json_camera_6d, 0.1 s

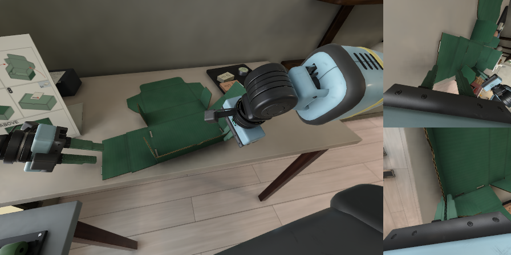R 106 25 443, -13 41 90, -36 -87 34, 2. L -263 71 403, 68 23 70, 62 -69 -37, 44. Base. Head -17 48. Camera 392, 0 -67 -74
{"right": {"position": [0.106, 0.025, 0.443], "rotation": [-0.923, 0.282, -0.262, -0.362, -0.867, 0.343], "gripper": 0.002}, "left": {"position": [-0.263, 0.071, 0.403], "rotation": [-0.402, -0.684, 0.609, 0.616, -0.694, -0.373], "gripper": 0.044}, "base": [0.000, 0.000, 0.000], "head": [-0.298, 0.839]}

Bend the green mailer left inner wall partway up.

{"right": {"position": [0.108, 0.023, 0.443], "rotation": [-0.922, 0.253, -0.293, -0.351, -0.866, 0.356], "gripper": 0.000}, "left": {"position": [-0.260, 0.074, 0.410], "rotation": [-0.402, -0.684, 0.609, 0.616, -0.694, -0.373], "gripper": 0.044}, "base": [0.000, 0.000, 0.000], "head": [-0.299, 0.837]}
